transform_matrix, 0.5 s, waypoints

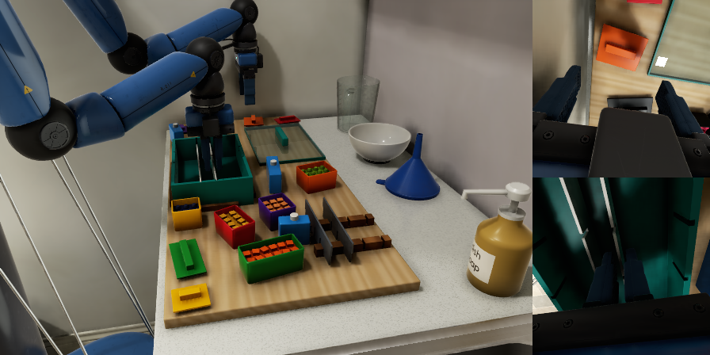R 402 10 63, 0 0 -100, 100 0 0, 14. L 529 357 107, 0 0 -100, 0 -100 0, 94. Base. Camera 369 -827 445, 16 88 -45, 98 -18 -2
right matrix: 0.000 1.000 -0.002 0.402 1.000 0.000 0.002 0.010 0.002 -0.002 -1.000 0.063; gripper: 0.014
left matrix: 1.000 0.000 0.000 0.529 0.000 -1.000 0.000 0.357 0.000 0.000 -1.000 0.107; gripper: 0.094
base: 0.000 0.000 0.000

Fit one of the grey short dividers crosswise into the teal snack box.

right matrix: 0.000 1.000 0.020 0.415 1.000 0.000 0.016 -0.010 0.016 0.020 -1.000 0.112; gripper: 0.021
